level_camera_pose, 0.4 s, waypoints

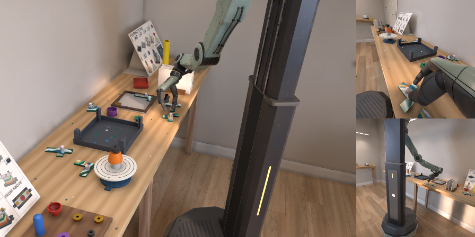R 16 826 1572, 19 89 -41, -90 0 -43, 11, tips 19 35 149, 21 78 150, 8 53 90, -13 48 79. Base. Camera 1678, 4 49 87, 100 -8 0
R504707643519589459410500457011t500500500i500500500m500500500r500500500 B500500500

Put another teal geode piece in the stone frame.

R506713639519589459410500457011i500501500
